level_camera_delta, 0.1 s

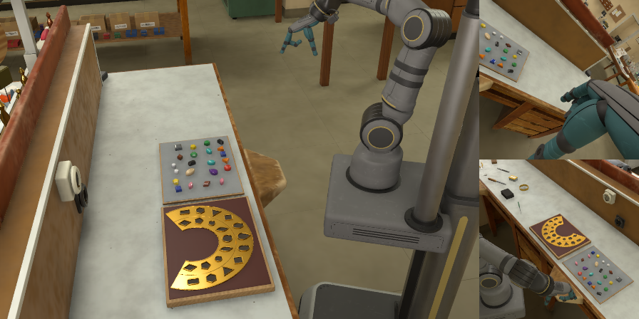R 161 551 1347, 0 100 0, -97 0 23, 61, tips 13 -10 103, 13 89 104, 5 38 72. Base. Camera 808, -1 57 82, 100 3 0

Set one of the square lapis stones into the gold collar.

R500500500500500500499t500500500i500500500m500498493 B500500500
